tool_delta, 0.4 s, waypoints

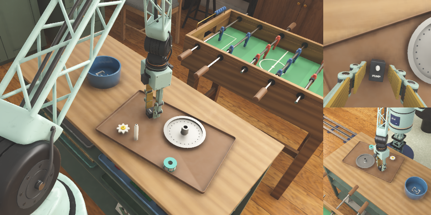R 35 888 920, 0 100 -1, 52 -1 -85, 58. Camera 932, 6 69 72, 100 -8 0

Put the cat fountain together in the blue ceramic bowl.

R500500501500500500460
